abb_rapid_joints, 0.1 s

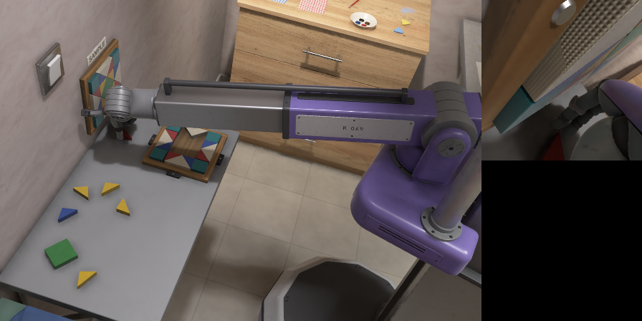R joints -24 80 280 -38 -75 86, 813 226 27, 0 0 -100, 60 -80 0, 42, tips 15 19 122, 24 76 123, 7 76 123, -8 31 78, -18 32 70. Torso joints 699. Base. Camera 68 1003 1071, 29 -62 -73, -84 -53 12
MoveAbsJ [-24.1,80.1,280.2,-37.7,-74.5,86.0], vmax, fine, tool0;
g_MoveTo 42.4;
Set_thumb [14.6,18.9,122.1];
Set_index [23.8,76.3,123.1];
Set_middle [6.6,76.3,122.8];
Set_ring [-8.3,31.2,78.0];
Set_little [-18.2,32.5,70.4];
Set_torso [698.8];
Set_base [0.0,0.0,0.0];

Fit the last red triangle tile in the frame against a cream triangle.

MoveAbsJ [-24.0,79.5,281.5,-37.7,-74.0,86.4], vmax, fine, tool0;
g_MoveTo 30.7;
Set_thumb [14.7,26.5,122.1];
Set_index [23.8,68.6,123.1];
Set_middle [6.6,69.7,122.8];
Set_ring [-8.3,31.1,77.5];
Set_little [-17.6,32.8,70.4];
Set_base [-0.2,-0.1,0.0];
